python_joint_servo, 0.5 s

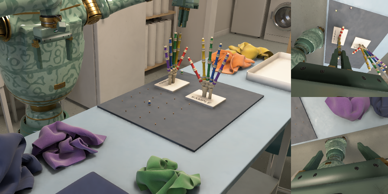R joints 125 44 -88 126 -105 116 -135, 381 -156 1040, 0 0 -100, 0 -100 0, 110. L joints 137 67 -105 82 -119 134 -122, 494 438 1092, 1 -16 -99, 100 -1 1, 11. Torso joints 242. Base. Camera 1269 -737 1391, -58 70 -43, 76 65 2
right.servo_j([2.183, 0.768, -1.544, 2.202, -1.827, 2.017, -2.359])
right.gripper.move(0.110)
left.servo_j([2.387, 1.162, -1.824, 1.431, -2.084, 2.342, -2.130])
left.gripper.move(0.011)
torso.move(0.242)
base.move(0.000, 0.000, 0.000)

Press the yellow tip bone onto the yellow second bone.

right.servo_j([2.183, 0.767, -1.543, 2.203, -1.827, 2.017, -2.357])
left.servo_j([2.376, 1.124, -1.849, 1.396, -2.086, 2.375, -2.146])
left.gripper.move(0.000)
